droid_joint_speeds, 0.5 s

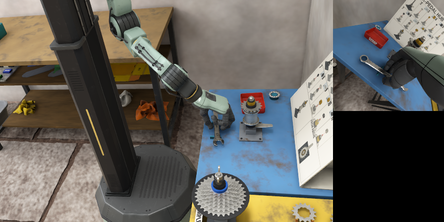R joints 51 -3 87 33 -65 -65, 423 -242 843, 0 0 -100, 100 9 0, 24, tips 19 35 149, 31 78 150, 8 78 150, -13 48 80. Torso joints 839. Base. Camera 491 -1179 1679, -20 76 -62, 98 14 -14

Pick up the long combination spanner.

[0.00, 0.00, 0.00, 0.00, 0.00, 0.00, 1.00, 0.000, 0.004, -0.002, 0.000, -0.007, -0.001, 0.000, -0.016, 0.000, 0.000, 0.000, 0.000, 0.000, 0.000, 0.000, 0.000]
